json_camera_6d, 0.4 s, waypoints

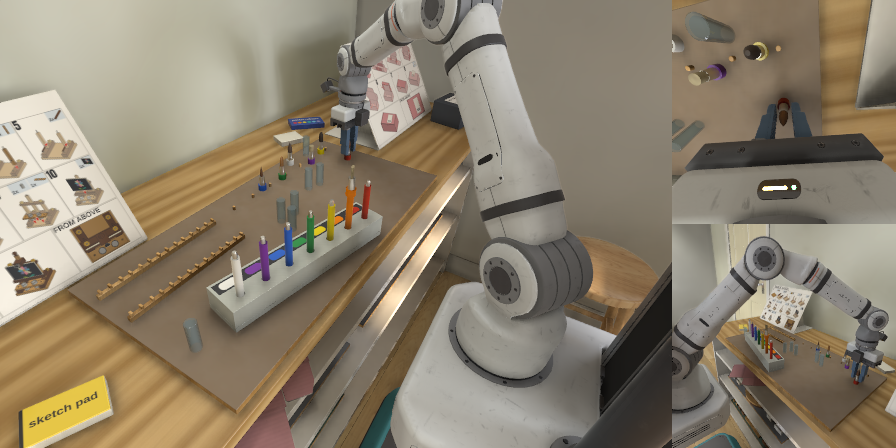R 33 -205 1054, -5 81 59, 61 -45 66, 21. Base. Camera 502, 5 -80 -59
{"arm": {"position": [0.033, -0.205, 1.054], "rotation": [-0.794, -0.391, 0.467, 0.607, -0.446, 0.658], "gripper": 0.021}, "base": [0.000, 0.000, 0.000]}

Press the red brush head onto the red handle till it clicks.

{"arm": {"position": [0.034, -0.211, 1.045], "rotation": [-0.794, -0.390, 0.467, 0.607, -0.446, 0.658], "gripper": 0.008}, "base": [0.000, 0.000, 0.000]}
